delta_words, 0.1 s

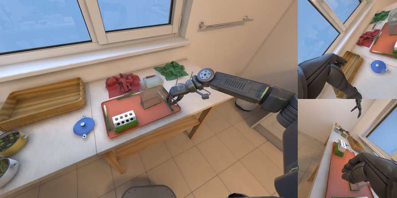R 118 435 374, -25 97 -7, -97 -25 1, 0, tips 12 33 104, 20 45 105, 5 46 105, -8 34 54, -17 33 49. L -444 199 185, 0 100 0, 5 0 -100, 81, tips 13 10 103, 18 -89 104, 3 -90 105, -11 -90 102, -24 -88 86. Base. Head -3 47. Camera 534, 0 73 68, 100 0 0

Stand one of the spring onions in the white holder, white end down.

R right 7 down 16 away 16 tipaway 4 ccw 10 tipright 6 open 20t500490500i500511500m500510500r500500501l500500501 L right 0 tipaway 0 B500500500
